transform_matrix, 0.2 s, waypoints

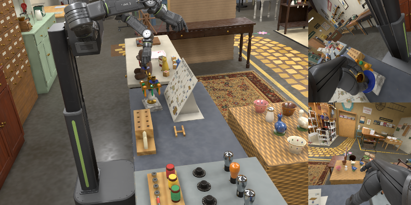R 502 -360 623, 21 44 -87, 90 -44 0, 53, tips 12 -5 104, 12 84 105, 5 37 62, -8 34 55, -18 33 50. L 367 229 257, 0 1 -100, 28 96 1, 21, tips 14 -22 104, 20 -56 105, 4 -56 105, -8 -35 48, -18 -35 43. Base. Camera 291 -1701 961, 5 89 -46, 99 -9 -7
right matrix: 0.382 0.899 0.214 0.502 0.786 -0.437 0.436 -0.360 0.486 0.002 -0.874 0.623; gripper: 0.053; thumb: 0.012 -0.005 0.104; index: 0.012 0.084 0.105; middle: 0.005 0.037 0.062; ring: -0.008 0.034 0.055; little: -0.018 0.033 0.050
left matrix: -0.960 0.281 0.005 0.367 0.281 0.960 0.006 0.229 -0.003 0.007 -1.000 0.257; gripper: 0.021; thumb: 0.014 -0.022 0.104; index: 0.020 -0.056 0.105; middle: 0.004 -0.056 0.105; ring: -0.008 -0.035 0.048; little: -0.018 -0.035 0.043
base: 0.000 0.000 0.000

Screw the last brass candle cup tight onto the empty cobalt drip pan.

right matrix: 0.382 0.899 0.213 0.502 0.786 -0.437 0.437 -0.359 0.486 0.001 -0.874 0.623; index: 0.012 0.083 0.105; middle: 0.005 0.037 0.061; little: -0.018 0.033 0.049
left matrix: -0.625 0.781 -0.003 0.366 0.781 0.625 -0.001 0.228 0.001 -0.003 -1.000 0.258; gripper: 0.006; thumb: 0.015 -0.049 0.094; index: 0.018 -0.041 0.100; middle: 0.004 -0.041 0.099; ring: -0.008 -0.035 0.047; little: -0.018 -0.034 0.043
